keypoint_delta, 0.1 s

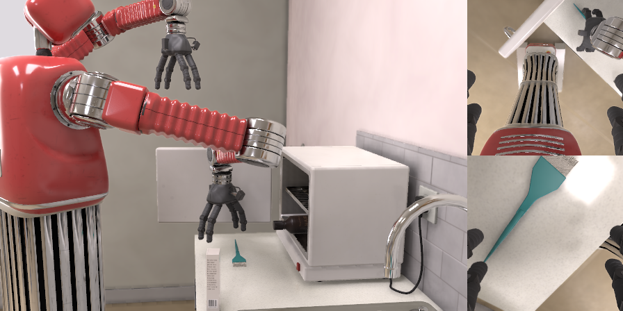R -31 430 1245, 2 100 -1, -72 1 -69, 120, tips 19 -66 147, 18 70 147, -18 70 147, -18 -69 147. L -171 -2 1324, 0 100 0, 72 0 -70, 126, tips 18 74 147, 18 -74 147, -18 -74 147, -18 74 147. Camera 506, 0 16 99, 100 0 0

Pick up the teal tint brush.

R503501500491501485508500513t500508499i500489499m500489499r500510499 L500500500500500500500500500
